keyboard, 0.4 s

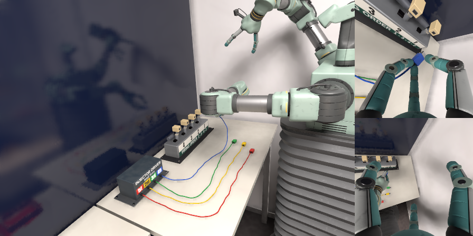R 315 66 1157, -27 68 68, 92 -3 40, 142, tips 0 -82 147, 71 41 147, -71 41 147. L 187 451 1171, -37 70 61, -34 -71 61, 21, tips 0 35 147, 9 -4 148, -9 -4 148. Base. Camera 630, -4 36 93, 99 11 0

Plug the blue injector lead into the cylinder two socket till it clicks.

L> a26 f3 s3 q16 x15
